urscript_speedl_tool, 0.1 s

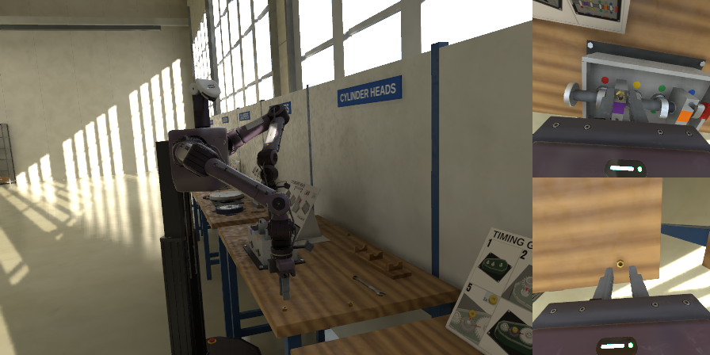R 25 521 1133, 1 100 0, 22 -1 -97, 25. L 2 429 1729, 1 100 1, 33 0 -94, 22. Base. Camera 579, -1 13 99, 100 6 0

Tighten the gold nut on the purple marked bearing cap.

speedl(in_tool([0.000, 0.000, 0.000, 0.00, 0.00, 0.00]), a=5) # right
rq_move(196) # right
speedl(in_tool([0.000, 0.000, 0.000, 0.00, 0.00, 0.00]), a=5) # left
rq_move(190) # left
set_base([0.000, 0.000, 0.00])
